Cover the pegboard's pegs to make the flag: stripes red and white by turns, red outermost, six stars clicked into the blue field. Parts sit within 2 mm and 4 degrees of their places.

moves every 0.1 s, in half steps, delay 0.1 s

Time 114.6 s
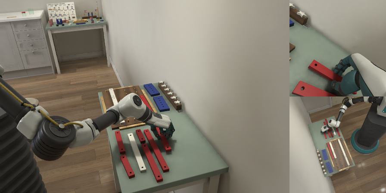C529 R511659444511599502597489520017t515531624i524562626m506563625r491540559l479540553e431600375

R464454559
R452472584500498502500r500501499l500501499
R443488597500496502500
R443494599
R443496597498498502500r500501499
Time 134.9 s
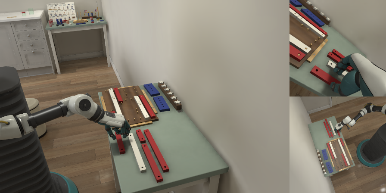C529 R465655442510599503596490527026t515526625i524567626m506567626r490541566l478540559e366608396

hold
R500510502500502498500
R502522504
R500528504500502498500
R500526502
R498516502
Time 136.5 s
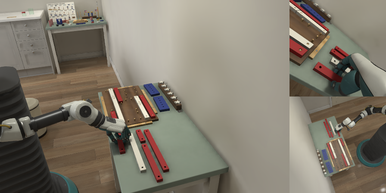C529 R465661442511599503596489526017t515530624i524562626m506562625r490541564l479539558e363613400

Ri498489496r500500497l501501498
Rm499490496l501501498
Rr500500497l501501498
R498496502i499490497r500500497l500500498
R498482502
R500464504r499501497l500500498
R503448518
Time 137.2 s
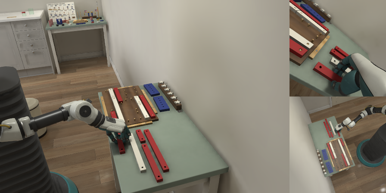C529 R465661442511599503596489525017t515530624i524562625m506562625r491540559l479540554e364612399

R505444536
R511452565t502521493r500501499l500501499
R515470591500498502500
R516486607
R516494609r500501499l500501499
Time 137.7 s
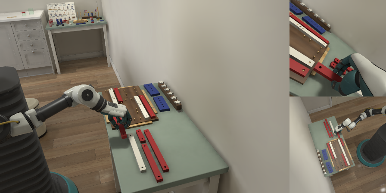C529 R467649454511599503596489526017t515530624i524562625m506562625r490542557l478541552e368617410

R516498609498498500500
R516496607
R516496607
R516496607500500500500
R516496605
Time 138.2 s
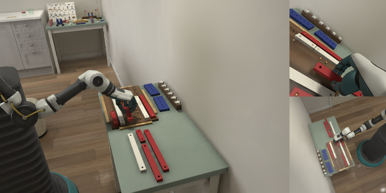C529 R471649481510599503596490527017t515530624i524562625m506562625r490543556l478542551e373626448

R516498603500498500500
R513500593
R510504577
R506514554500500500500
R503520534
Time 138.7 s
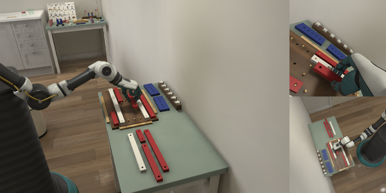C529 R476650509509600502595491528017t515530624i524562625m506562625r490543556l478542551e376620472

R499514516
hold
hold
hold
hold
hold
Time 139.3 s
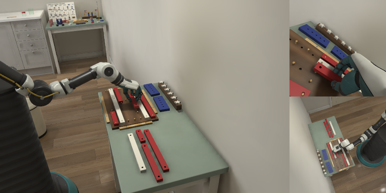C529 R477653514509600502596491528017t515530624i524562625m506562625r490543556l478542551e376619476

R498496498
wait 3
R496498500
R494500502502498500500
R494502502
R496502500
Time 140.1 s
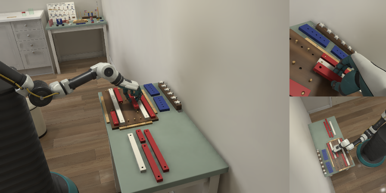C529 R476653514509600503595491529017t515530624i524562625m506562625r490543556l478542551e376619475

R498502500
R498502500
R498504500
R496506500
hold
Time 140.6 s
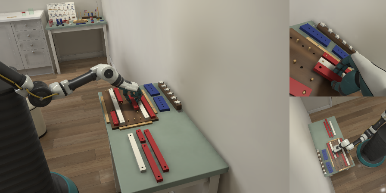C529 R476655514509600503595491529017t515530624i524562625m506562625r490543556l478542551e376620475

hold
hold
hold
R498500502
Rt501516495i499493498m500493497
Rt500505499i500498499m500497499
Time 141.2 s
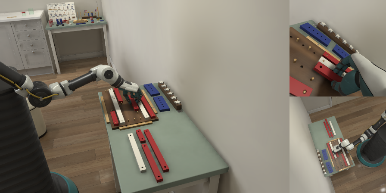C529 R476656514509600503595491529017t515530624i524562625m506562626r490543556l478542551e376620475

Rt500499500i500501500m500501500
Rt500497500i500503500m500503500
Rt500496500i500505500m500505500
hold
Rm500504501
